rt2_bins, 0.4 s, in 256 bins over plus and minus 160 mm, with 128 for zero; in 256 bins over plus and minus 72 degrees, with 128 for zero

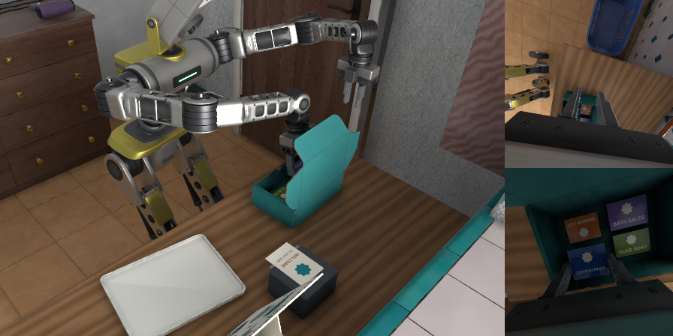R 483 73 68, 17 -2 -98, -8 -100 0, 65. L 529 259 226, 1 0 -100, 100 -8 1, 29. Base. Camera 1043 -920 928, -47 64 -61, 79 61 3

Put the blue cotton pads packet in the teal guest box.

0 130 128 94 128 128 128 71 128 128 128 128 128 128 187 128 128 128
